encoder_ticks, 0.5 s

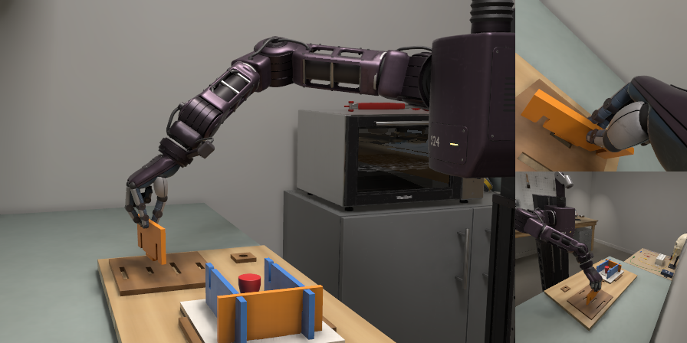R joints 102 39 -123 92 62 -41 65, 599 -156 119, 1 0 -100, 99 12 1, 4, tips 11 28 105, 20 44 106, 5 46 106, -8 33 52, -17 33 47. Torso joints 634. Base. Camera 637 905 356, -21 -97 -14, -98 22 0
3214,2490,643,3097,2751,1578,2793,4,11,28,105,20,44,106,5,46,106,-8,33,52,-17,33,47,634,0,0,2048

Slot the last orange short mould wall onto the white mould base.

3249,2491,638,3105,2791,1567,2770,0,14,39,102,20,41,104,5,42,104,-8,34,50,-18,35,45,635,0,0,2048
